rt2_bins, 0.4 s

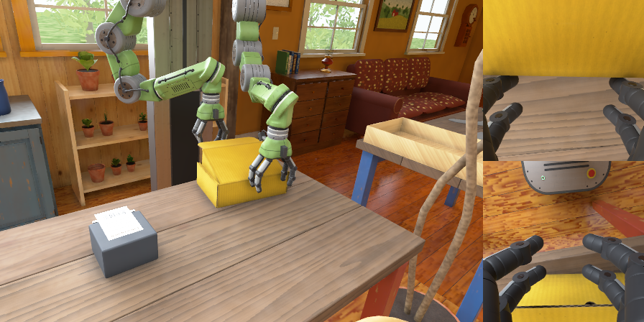R 250 -29 99, 3 0 -100, 6 100 0, 39, tips 18 -27 146, 18 28 147, -18 28 146, -18 -28 146. L 547 36 71, 0 0 -100, 6 100 0, 92, tips 18 55 147, 18 -54 147, -18 -54 147, -18 54 147. Base. Camera 1243 -519 538, -77 49 -41, 51 86 7

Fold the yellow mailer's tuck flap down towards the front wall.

0 133 128 144 129 149 128 175 128 128 128 128 128 128 128 128 128 128 128 128 127 125 133 128 128 128 68 128 128 128 128 128 128 128 128 128 128 128 128 128 128 128
